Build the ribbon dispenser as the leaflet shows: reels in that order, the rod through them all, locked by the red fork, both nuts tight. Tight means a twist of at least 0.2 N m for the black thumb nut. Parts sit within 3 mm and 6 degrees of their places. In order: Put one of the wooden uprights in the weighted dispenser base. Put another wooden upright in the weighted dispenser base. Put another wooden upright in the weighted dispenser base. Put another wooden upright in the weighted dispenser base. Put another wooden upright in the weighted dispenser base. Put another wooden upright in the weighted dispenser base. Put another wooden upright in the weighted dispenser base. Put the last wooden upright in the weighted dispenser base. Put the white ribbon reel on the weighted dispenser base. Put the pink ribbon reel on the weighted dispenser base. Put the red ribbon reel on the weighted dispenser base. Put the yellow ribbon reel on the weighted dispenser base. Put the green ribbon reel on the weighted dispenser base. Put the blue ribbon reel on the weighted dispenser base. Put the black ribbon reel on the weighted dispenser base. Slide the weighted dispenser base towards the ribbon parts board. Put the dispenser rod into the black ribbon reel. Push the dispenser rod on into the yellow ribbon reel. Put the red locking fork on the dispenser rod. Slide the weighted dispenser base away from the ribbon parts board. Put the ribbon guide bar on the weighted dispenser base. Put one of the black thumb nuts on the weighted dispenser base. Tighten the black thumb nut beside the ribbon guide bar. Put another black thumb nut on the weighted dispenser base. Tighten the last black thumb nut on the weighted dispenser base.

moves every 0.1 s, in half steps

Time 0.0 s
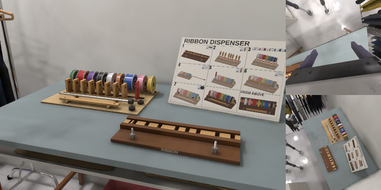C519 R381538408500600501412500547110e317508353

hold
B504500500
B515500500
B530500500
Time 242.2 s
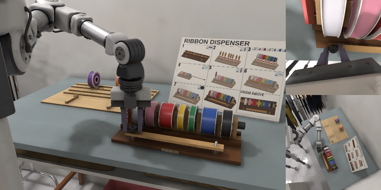C519 R493583412501600500600499505032e424500465

R500500500500458500500
R500500500500482500500
hold
hold
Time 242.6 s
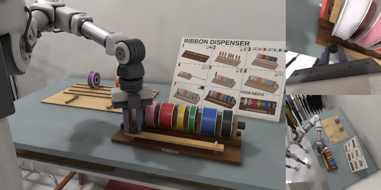C519 R493583412501600500597499524025e424500465

hold
hold
R500500500500526500500
R500500500500556500500
R500500500500582500500
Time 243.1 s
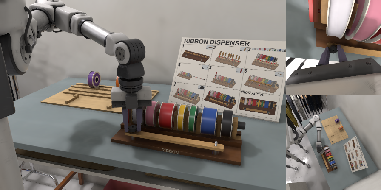C519 R493583412501600500600499497025e424500465

R500500500500598500500
R500500500500606500500
R500500500500608500500
R500500500501608502500
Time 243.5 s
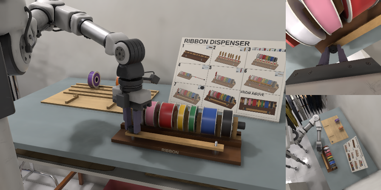C519 R493583412501600500569499428025e424499465

R500500500501608502500
R500500500500608500500
R500500500500608500500e502506499
R502500499500608500500
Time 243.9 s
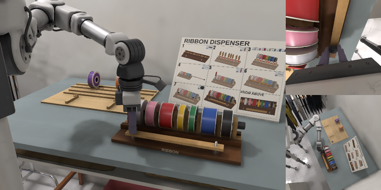C519 R493583412501600500497500400025e424499465

R502500499500610500500
R502500499500610500500
R502500499500608500500
R502500499500608500500
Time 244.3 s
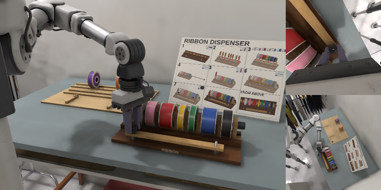C519 R493583412501600500426501433025e424499465

R502500499500608500500
R502500499500608500500e500504500
R501500497500608500500
R501500497500608500500
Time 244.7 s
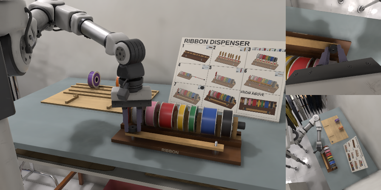C519 R493583412501600500400501506025e424499464

R499500498500604500500
R499500498500580500500
R499500498500552500500
R499500498500538500500
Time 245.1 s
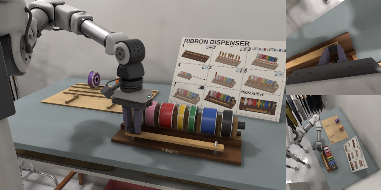C519 R493583412501600500417501555025e424498464

R499500498500536500500
R499500498500536500500
R499500498500540500500
R499500498501564502500
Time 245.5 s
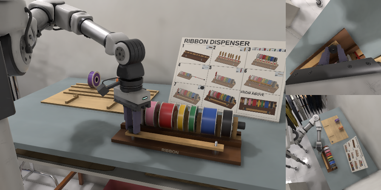C519 R493583412501600500437501578025e424498464

R499500498501592502500
R500500500500606500500
R500500500500602500510e498506501
R500500500500574500508
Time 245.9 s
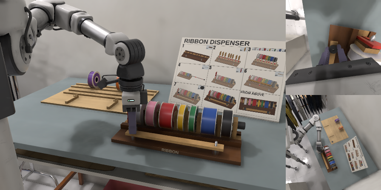C519 R493583412501600500504500600025e424498464

R500500500500544500500
R500500500500520500500
hold
hold
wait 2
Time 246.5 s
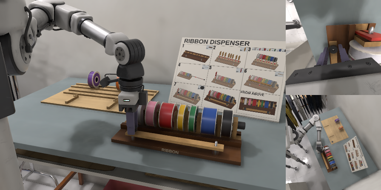C519 R493583412501600500517500599033e424498464

R500500500500474500500
R500500500500444500500
R500500500500418500500
R500500500500402500500
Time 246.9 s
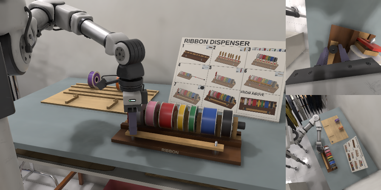C519 R493583412501600500490500600033e424498464

R500500500500394500500
R500500500500392500500
R500500500499392498500
R500500500499392498500
